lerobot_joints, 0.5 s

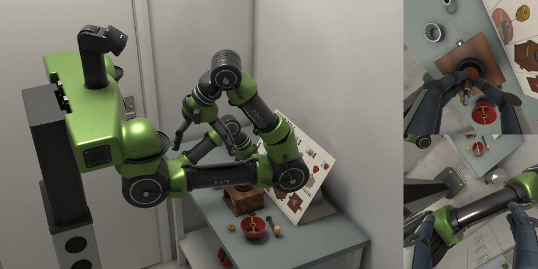R joints 14 81 134 -14 109 9, 245 -232 1385, 5 1 -100, 84 -54 4, 126, tips 0 -75 146, 12 74 147, -12 74 147. L joints -4 15 110 18 -92 154, 564 158 914, -5 3 -100, 81 -58 -6, 10, tips 0 14 145, 12 -13 147, -12 -14 147. Torso joints 589. Base. Camera -143 -1225 2103, 30 79 -54, 92 -38 -4
{"right_j1.pos": 14.0, "right_j2.pos": 80.6, "right_j3.pos": 133.8, "right_j4.pos": -13.9, "right_j5.pos": 109.4, "right_j6.pos": 8.9, "right_grip.pos": 100, "right_thumb_x.pos": 0.0, "right_thumb_y.pos": -74.9, "right_thumb_z.pos": 145.6, "right_index_x.pos": 11.5, "right_index_y.pos": 73.6, "right_index_z.pos": 146.7, "right_middle_x.pos": -11.5, "right_middle_y.pos": 73.6, "right_middle_z.pos": 146.7, "left_j1.pos": -3.9, "left_j2.pos": 14.8, "left_j3.pos": 110.1, "left_j4.pos": 18.3, "left_j5.pos": -92.3, "left_j6.pos": 154.4, "left_grip.pos": 8, "left_thumb_x.pos": 0.0, "left_thumb_y.pos": 13.7, "left_thumb_z.pos": 144.6, "left_index_x.pos": 11.5, "left_index_y.pos": -12.7, "left_index_z.pos": 146.6, "left_middle_x.pos": -11.5, "left_middle_y.pos": -13.5, "left_middle_z.pos": 146.6, "t1.pos": 589.0, "forward.pos": 0.0, "left.pos": 0.0, "turn_left.pos": 0.0}

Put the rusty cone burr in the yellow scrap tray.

{"right_j1.pos": 14.0, "right_j2.pos": 80.6, "right_j3.pos": 133.8, "right_j4.pos": -13.9, "right_j5.pos": 109.4, "right_j6.pos": 8.9, "right_grip.pos": 100, "right_thumb_x.pos": 0.0, "right_thumb_y.pos": -74.8, "right_thumb_z.pos": 145.6, "right_index_x.pos": 11.5, "right_index_y.pos": 73.6, "right_index_z.pos": 146.8, "right_middle_x.pos": -11.5, "right_middle_y.pos": 73.6, "right_middle_z.pos": 146.8, "left_j1.pos": -3.7, "left_j2.pos": 21.7, "left_j3.pos": 115.3, "left_j4.pos": 18.9, "left_j5.pos": -103.9, "left_j6.pos": 158.3, "left_grip.pos": 0, "left_thumb_x.pos": 0.0, "left_thumb_y.pos": 3.3, "left_thumb_z.pos": 140.1, "left_index_x.pos": 11.5, "left_index_y.pos": -3.4, "left_index_z.pos": 142.8, "left_middle_x.pos": -11.5, "left_middle_y.pos": -4.3, "left_middle_z.pos": 142.6, "t1.pos": 589.0, "forward.pos": 0.0, "left.pos": 0.1, "turn_left.pos": 0.0}
